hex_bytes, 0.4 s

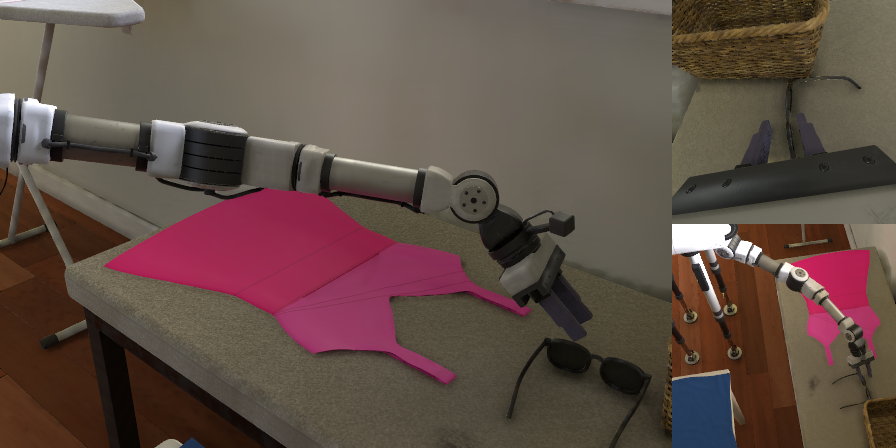R 331 555 803, 64 69 -32, -46 1 -89, 36. Camera 1140, 0 45 89, 100 0 0

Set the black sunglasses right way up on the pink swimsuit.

6EC80A91C7DE80081DAD5
